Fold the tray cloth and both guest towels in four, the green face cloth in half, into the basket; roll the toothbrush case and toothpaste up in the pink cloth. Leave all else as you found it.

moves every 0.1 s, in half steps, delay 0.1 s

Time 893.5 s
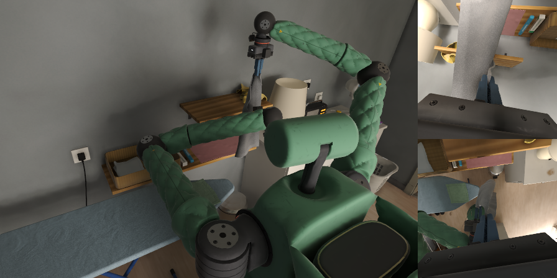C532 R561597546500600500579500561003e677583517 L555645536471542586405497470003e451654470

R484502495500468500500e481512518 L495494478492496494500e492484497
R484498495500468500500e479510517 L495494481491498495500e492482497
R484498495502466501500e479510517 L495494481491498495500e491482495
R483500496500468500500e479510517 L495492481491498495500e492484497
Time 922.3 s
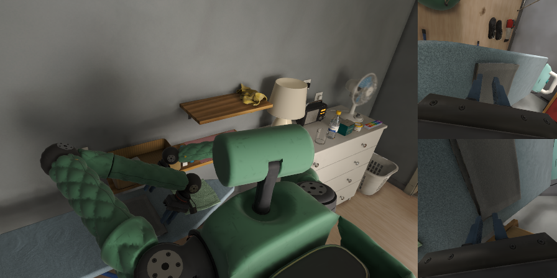C532 R436736501448580470430440463023e589677527 L464736450449581471428442462023e387637425

R531468506497514488500 L481470492502514478500
R532468508497514488505 L479470491503516477505
R535470507496516486500 L479472494503516477500
R532470508496516486503 L478474493503516477503
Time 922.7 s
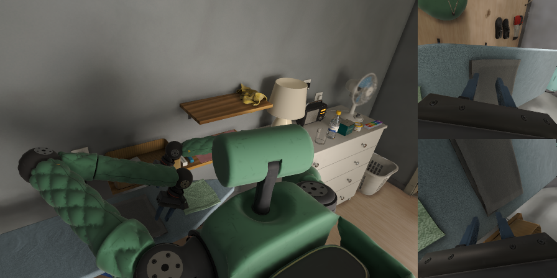C532 R444729503453584474419447474037e595669529 L459730449462590479414457471038e375633410

R527476504496516486500 L475478493503518480500e457494432
R522484497496518486500 L471482492504522483500
R515490491494522488500e493484502 L465490493504524485500
R508496486493524489504e489492501 L461498492504524488504
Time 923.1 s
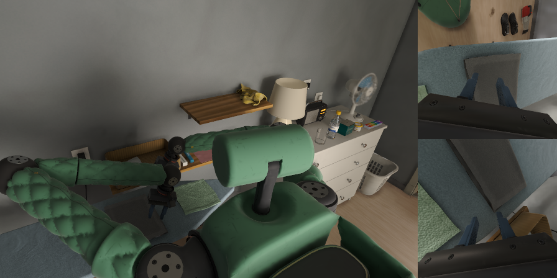C532 R449726503458587477412454488040e597663529 L452726448472595486406470484041e366632395

R505498484492522491500e489494501 L459500493504524488500
R507500482492522491500e492498501 L459500493504526488500
R507500482495524491500 L459500493503526490500
R507500482495524491503 L459500493505526491503
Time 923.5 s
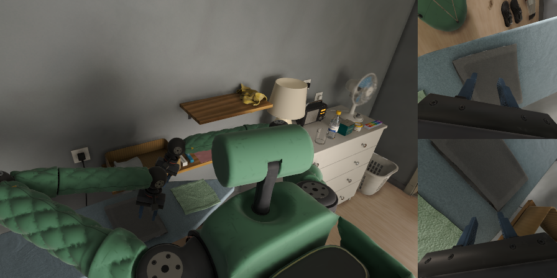C532 R450726500459589478409459504044e596662529 L444727447478597493402478500045e361633383

R508500483492524491500 L459500493506526489500
R508500483492524491500 L459500493506526489500
R508500483493524492500 L461500494503526490500
R508500483495524491504 L461500494503526490503
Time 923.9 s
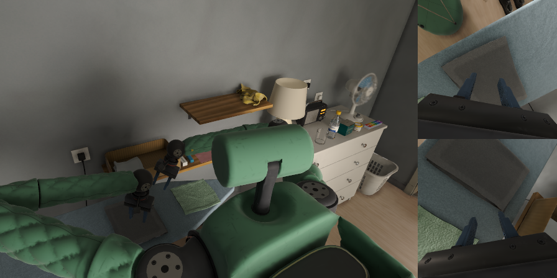C532 R451727497462591481409467525047e595660530 L434727446486599500403486521048e354636364

R508500483493524489500 L461500494505526491500
R507498482492524491500 L462500493506526489500e490510438
R507498485493522492500 L462500493504526488500e490508438
R510500485493522492503 L462498493503526490504e490510441
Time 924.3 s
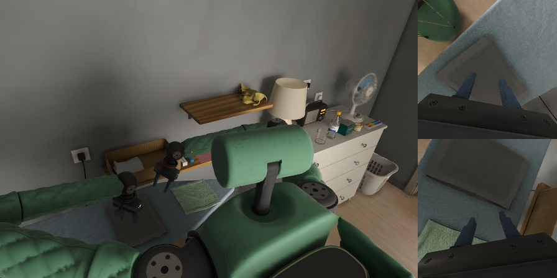C532 R452727493465592483412474541051e594660530 L426728445494600505407492537051e352637352

R508500483493524492500 L462498493505526491500e494512447
R508500483495524491500 L462500493505526491500
R508500483495524491500 L462498493503526490500
R508500483492524491504e484498500 L461498494504526488503
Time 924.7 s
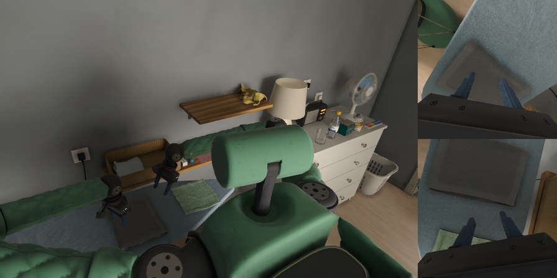C532 R453728490468594485420482557054e592659530 L417728443503600508416498555055e350639338

R510500485492522491500 L464498494506526489500
R510498485493522492500 L463498491505526491500
R510500485493522492500 L465498493505524491500
R507500488495520493500 L472498493503520492500
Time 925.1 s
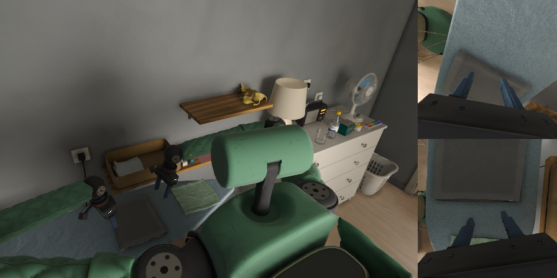C532 R454728487472595485430491571058e590658530 L409729442513599510429502570058e350642326

R505500491497512495500 L481498495502514494500
R505498494498506496500 L490498497501508496503
R505498497498504499500
hold
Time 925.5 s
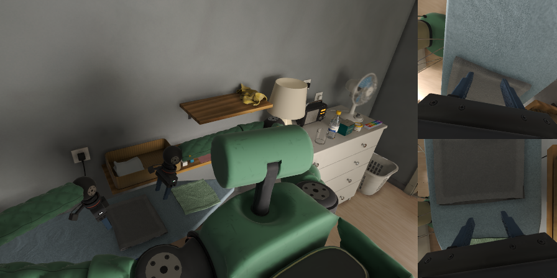C532 R455729485474595485436495577058e589658530 L404729441519598510436504576061e350644321

hold
R501496498
hold
hold
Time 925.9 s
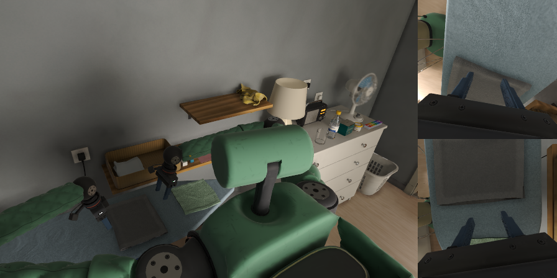C532 R455729485474595484436495577058e589658530 L404729441518598510435504576061e350644321

hold
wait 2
R506498499
R507498501 L504496501
hold
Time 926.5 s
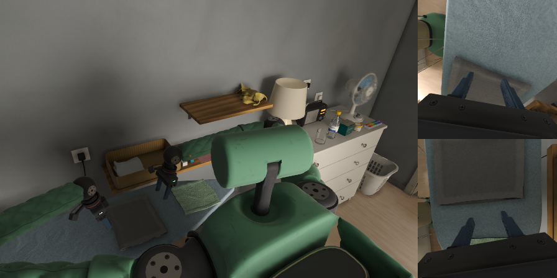C532 R455729485474595484436495577058e589658530 L404729441518598510435504576061e350644321

hold
hold
R501502496500502500500 L505502504500504500500
R497506490499504502500 L505506509503506500497
R494516485496508502500 L506514518505510497500
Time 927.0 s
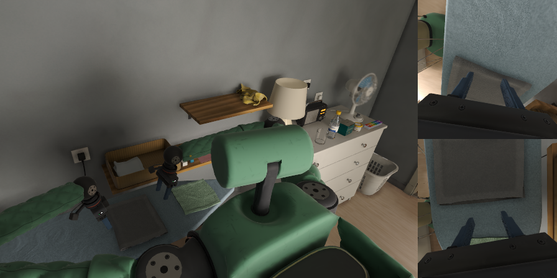C532 R455729485474595485437495577058e590658530 L405729442519598510436504577061e350644322

R491522480493512502497 L506520525507512495500e496504530
R490528474492516504500 L506524531508514496500
R488530473493516505500 L508526532508516496497
R489532476495512503500 L509528527508514496500
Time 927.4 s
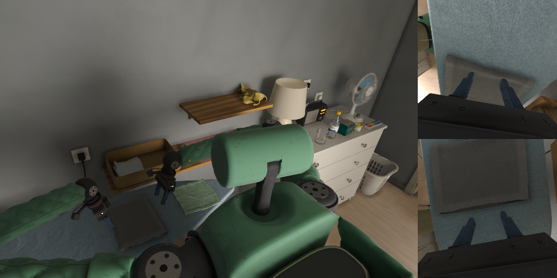C532 R453734481471594483444498583055e588662529 L405734447522597513443502582058e350645327

R489528478495510503500 L508528522507512495500
R491524485496506502500 L509524515504508498500
R493522489499504502500e481516498 L511522509
R495518493 L509516505e500506526
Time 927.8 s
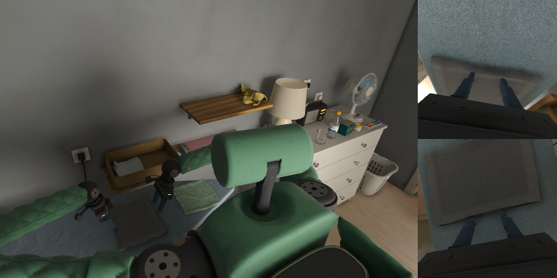C532 R450741477468593481450500587055e585669529 L407741452527595515451500587055e350648332

R497516495 L508514503e500504526
R500508497 L506508502e499502517
R501506498 L506506499
R501502498
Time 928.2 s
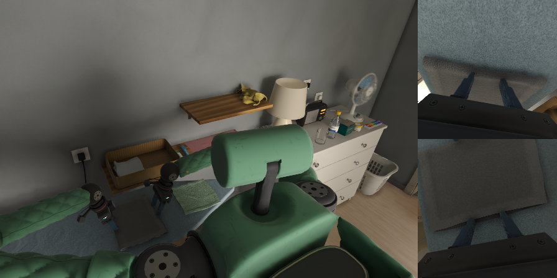C532 R449745476467593482451500587055e583670528 L408744453526595515451500587055e350648334

hold
hold
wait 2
L503498500
R501500498 L503500500501500498500
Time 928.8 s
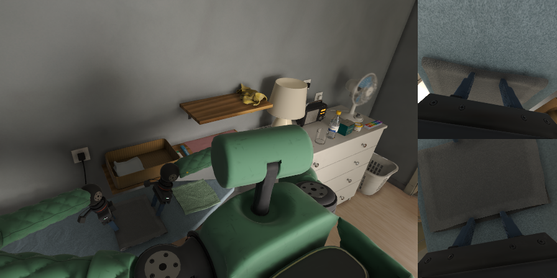C532 R449745476467593482451500587055e583670528 L408745453526595515451500587055e350649334

R501502498 L504502501
R501504498 L504502501
R501504498 L504502501
R501502498 L503502500
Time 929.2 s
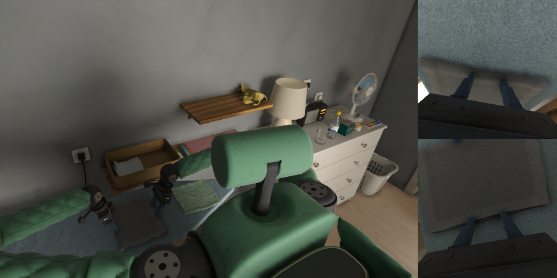C532 R448746476467593482451500587055e583671528 L408746454527595515451500587055e350649335

R500502497500500500497 L504502498
R500502497500500500509 L506502499
R501502496 L504502501
R501502498 L503502500
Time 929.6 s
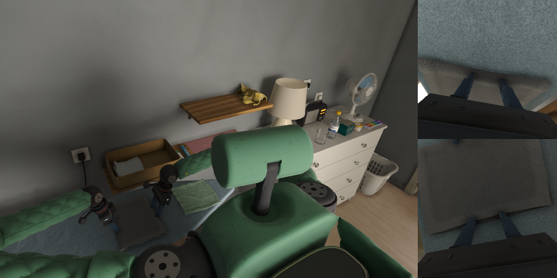C532 R448747476467593482451500587054e582671528 L409747454527595515451500587055e350650335

R501502498 L504502498
hold
R501502498500500500493 L503502500498500499492
hold
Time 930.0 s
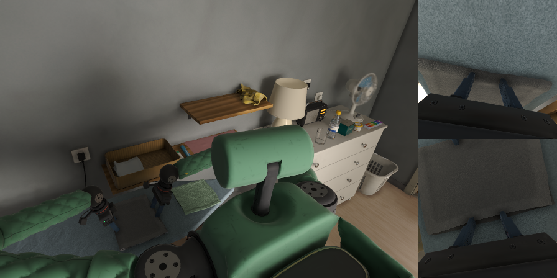C532 R448747475467593482451500587054e582672528 L409747454527595516451500587055e350650335

R501502498500500500490 L503502500500500500500
hold
R501502498502500501509 L504502498
hold
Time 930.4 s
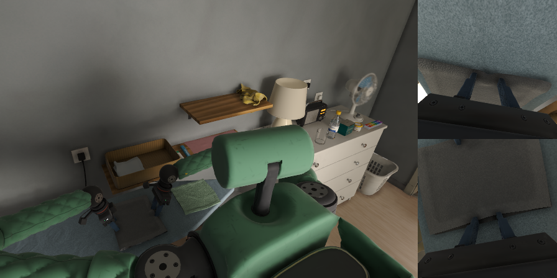C532 R448747475468593481451500587045e582672528 L409747454527595516451500587047e350650335

hold
hold
R504502498500500500493 L504500498500500500495
hold
L504502498498500499495
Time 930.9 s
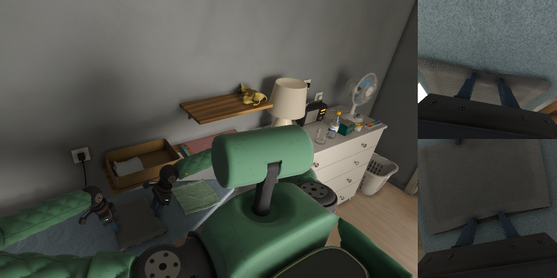C532 R448748475468593481451500587042e582672528 L409747454527595516451499587047e350650335

hold
R501502498500500500494 L503502500500500500492
hold
R502502501502500501493 L504502498500500500495
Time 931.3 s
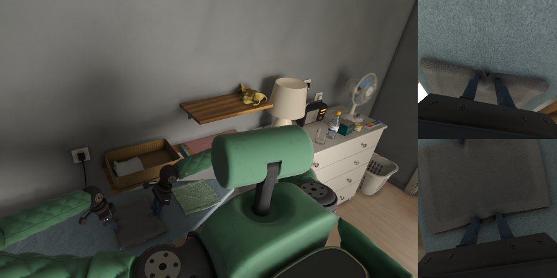C532 R448747475468593481451501587036e582672528 L409747454527595516451499587035e350650335

hold
R501502498500500500494 L504502498498500499492
hold
R503502500502500501493 L501502498499500502494
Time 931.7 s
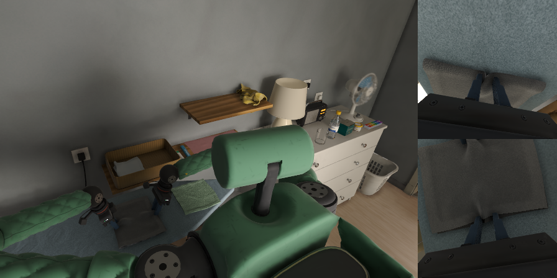C532 R448747475467593481451501587024e582672528 L409747454527595516451500587024e350650335

hold
R503504500501500498493 L504502498498500499493
R503504500501500498500
R501502498500500500493 L502502497500500500493
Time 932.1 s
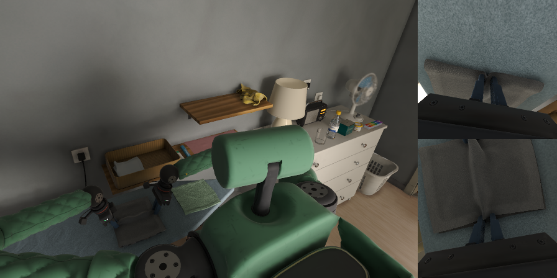C532 R448747475468593481451501587013e582672528 L409747454528595516451500587014e350650335

R503502500500500500493 L502502497500500500493
R503504500 L504502498499500502495
L504502498499500502495
L504502498500500500495
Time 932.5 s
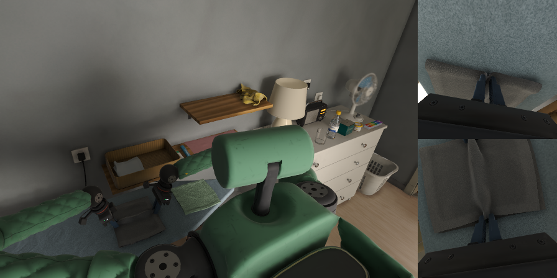C532 R448747475467593481451501587008e582672528 L409747454527595516451500587010e350650335

hold
hold
hold
R503502500
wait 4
R502504497
hold
R503502500
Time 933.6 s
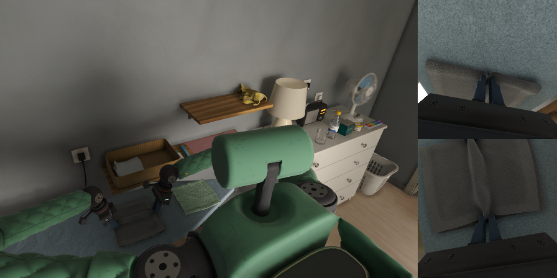C532 R448747475467593481451501587008e582672528 L409747454527595516451499587008e350650335

hold
hold
hold
hold
R502504497
hold
hold
R503502500
hold
hold
R502504497
hold
R503502500
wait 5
R502504497
hold
hold
R503502500
hold
hold
hold
R502504497
hold
R503502500
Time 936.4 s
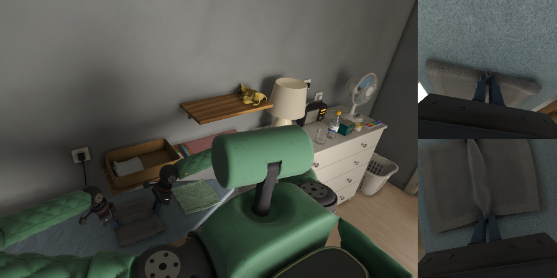C532 R448747475467593481451501587008e582672528 L409747454527595516451499587008e350650335

hold
hold
hold
R502504497
hold
R503502500
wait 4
R502498497 L501496498
R502490497 L501488498
R503476500 L504476498
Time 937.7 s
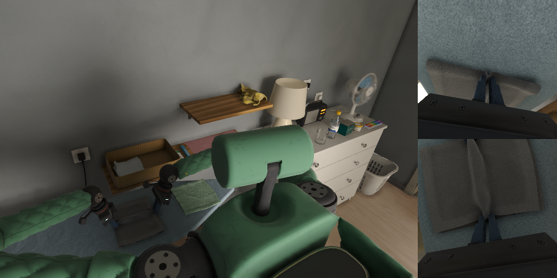C532 R448747475468593481451501587008e582672528 L409746454527595516451500587008e350650335

R503460500502498501500 L504462498
R504452498 L504452498499500502500
R503446500 L504448498
R502444501 L504444501500498500500e500482503
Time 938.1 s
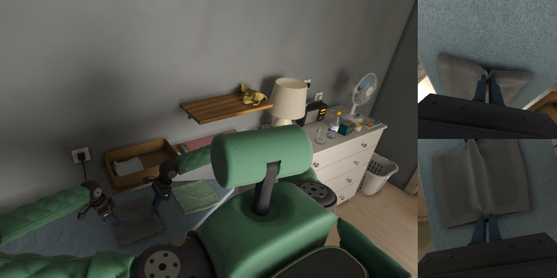C532 R448739475467593481450500587008e583668529 L409739454527595515451500587008e350648333

R502444501 L503444500e502480507
R502446501501498498500 L503444500
R500444503 L502446501499500502500
R501448506e492474501 L501448506
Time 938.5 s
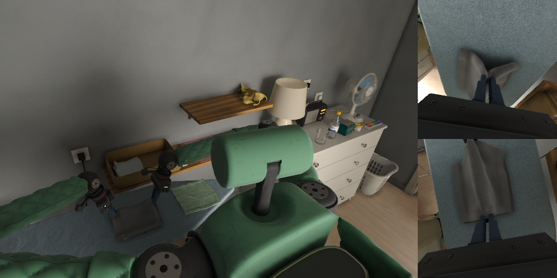C532 R447727476468593482450500586008e583662529 L409727454527595515450500587008e350644331

R501446511501500498500e492470501 L501446511499498502500
R499448517502500497500e487472500 L499448517499498502500
R497450520502500497500e487476500 L498450522498500503500
R497450523502500497500e487476500 L500452523e500492528
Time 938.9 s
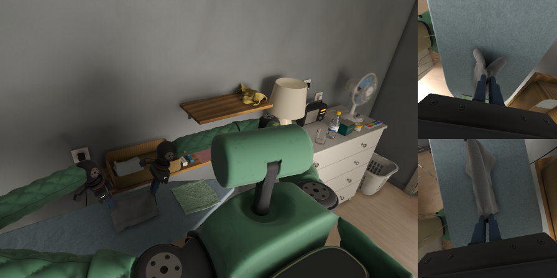C532 R447716479470594483450500586008e582655530 L408716457526596514449500586008e350640332

R498452522502500497500e487476500 L498450524498500503500e503480535
R497450523504500495500 L496450525
R497450526504500495500 L497450526499500504500
R499456527504500495500 L499456527
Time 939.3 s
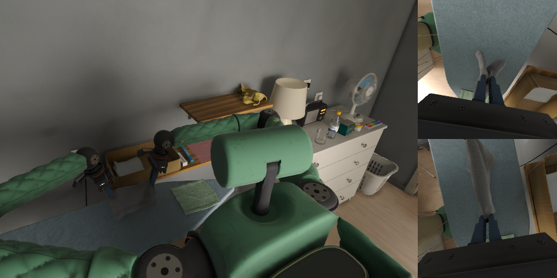C532 R445705485473595485450500586008e581646530 L407705463523596513450501586008e351634338

R499460530 L496460530499500504500
R497464536504500498500 L497464536501500506500
R498470542507500498500 L499468543e507480552
R498474544507500498500 L498474544502500504500
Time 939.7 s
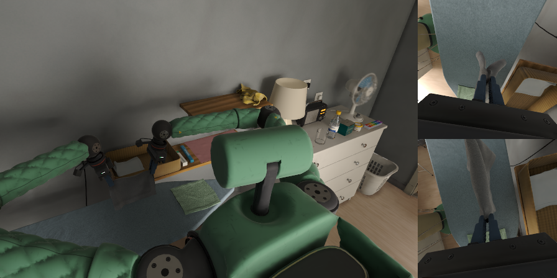C532 R444698493475596488450498586008e581642529 L406698471521597513450499586008e352630345

R498476547507500498500 L498476547503500505500
R500474548507500498500 L498476547503500505500
R498474547507500498500 L497476549502500507500
R497476549507500498500 L497476549502498507500
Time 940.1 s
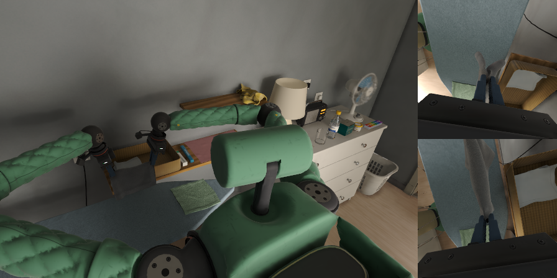C532 R443693503477597492450495586008e581639529 L404693482517598514450496587008e353627354

R497476549507500498500e487488497 L497476549503498505500e512488556
R499476550507500498500e487488497 L497476549503500505500e513486554
R499478550508500499500e488494498 L497478549503500505500
R496482550507500501500e486498499 L496482550505500507500
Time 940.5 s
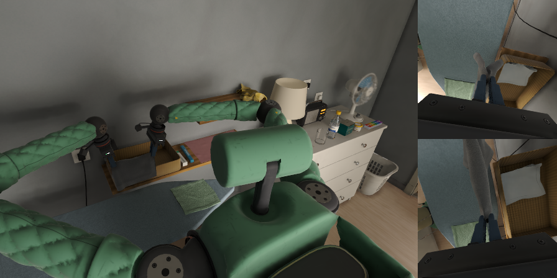C532 R442689513479598496449492586008e580636529 L403689491514598516450494586008e355624361

R494486549509500502500 L493488551507500508500
R492490552510502503500 L493492551507500508500
R490496551510502503500 L490494551508500506500
R489496552509500505500 L489494552509500507500
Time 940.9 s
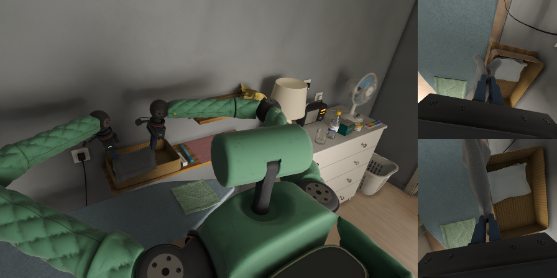C532 R440687526477597503450486586008e579634529 L401688504509598520450487586008e358623372

R489496552509500505500 L489496552509500507500e516506551
R492496552510500503500 L492496552509498507500e519500553
R492496552512500504500 L489496552509498507500
R489494552511500506500 L490496551509500507500
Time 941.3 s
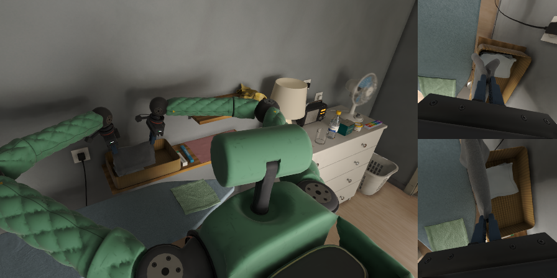C532 R437687538475596510450479584008e578634528 L398688516504597526451480584008e361622379

R488496554511500506500 L487498551509500507500
R487498551512500504500 L489498552509500507500
R489500550510502503500 L489500550509500507500e520510552
R487504548509502505500 L489504550509500507500e520512549
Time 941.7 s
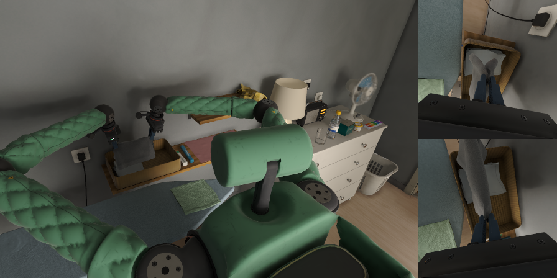C532 R434687548472595516451472583008e577635528 L395688526500595531452473583008e363623385

R487510546509500505500 L485508547511500506500e518516548
R486518543511500506500 L485518542509500505500
R483522540511500506500 L482522539508500506500
R482524539509500505500e464520497 L480526538508500506500
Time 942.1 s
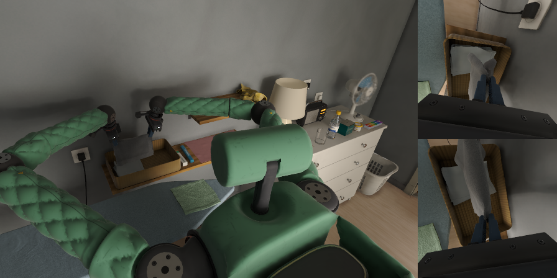C532 R430692559469592523453464580007e573637528 L391693537496593537453466581008e366625393

R480524538508500506500 L482526539511500506500
R480526538508500506500 L480526538511500506500
R483526538509500505500 L481526536509500505500
R483526538511500506500 L483526538509500505500e519528543
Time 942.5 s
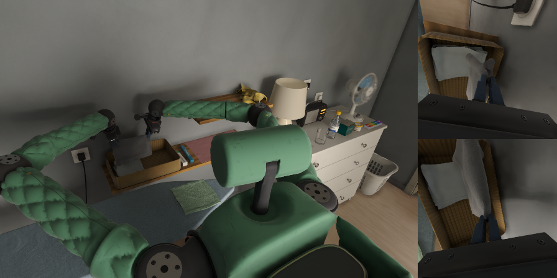C532 R425697567466590527454459579007e570639528 L386698545493591542454460579008e367629396

R480526538511500506500 L483526538511498506500
R481524536511500506500 L481526536509500507500
R481524536508500506500 L480526535509500507500
R484524533508500506500 L484520533511500506500
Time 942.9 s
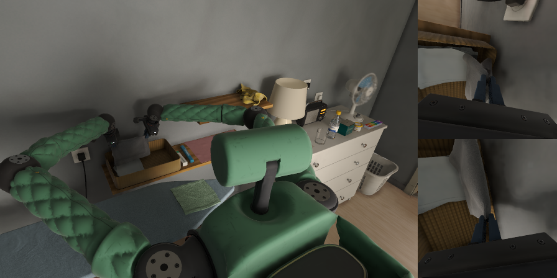C532 R421704575463587533455452575007e566643528 L382705553490588547456454577008e369633401

R486520527509500505500 L486520527509500505500
R491510518508500503500 L489512520508500503500
R494504511505500504500 L496504512
R501500506 L500500503503500502500
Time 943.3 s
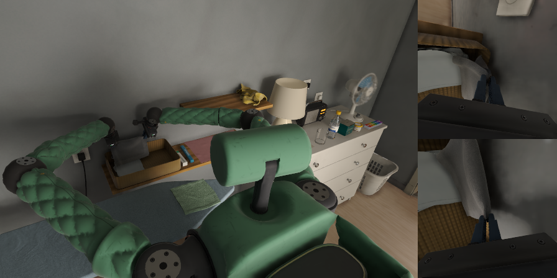C532 R417708581460584537457447573007e562647527 L378710559488585552457448574008e371637405

hold
hold
hold
hold
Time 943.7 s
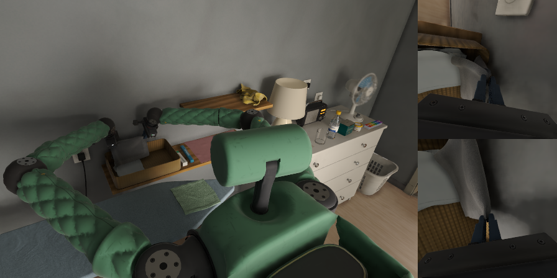C532 R417708582460583538457447573007e562648527 L378710559487584553457447574008e371637405

hold
hold
R502496497
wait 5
R504498498 L504498498502500501500
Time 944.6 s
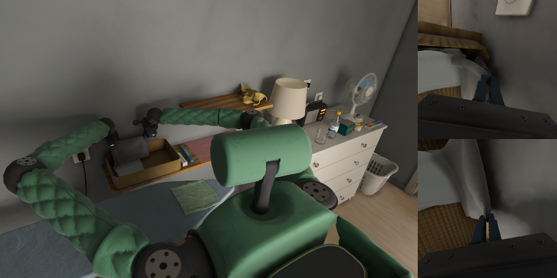C532 R417708582460584538457447573007e562648527 L378710559487584553457448574008e371638405

R505500497502500501500 L502500497503500502500
R505502494505500504500 L503506492505500504500
R507504491506500505500 L506512489508498503500e506512512
R510506487508500503500 L508514486508498503500e504512508
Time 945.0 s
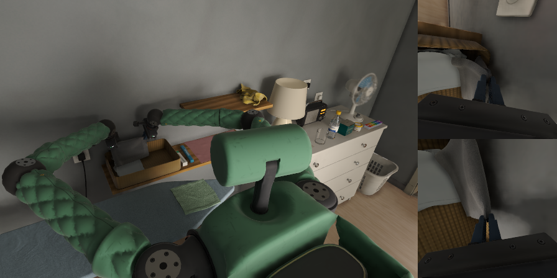C532 R418709581459582539458444572007e563648527 L379712559486583554458445572008e370638404

R512506484506500502500 L511512483506500505500
R513504480503500502500 L515510478505500504500
R515500478 L516504477
R517500475502500501500 L518500474
